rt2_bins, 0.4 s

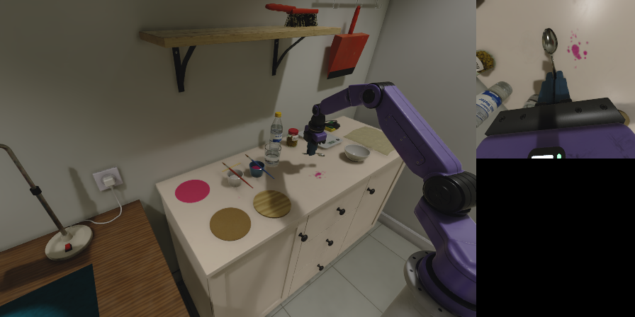R 587 -273 104, 9 -11 -99, -96 25 -11, 7. Camera 54 490 646, 69 -47 -55, -56 -83 0

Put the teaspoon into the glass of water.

0 164 155 155 172 111 95 240
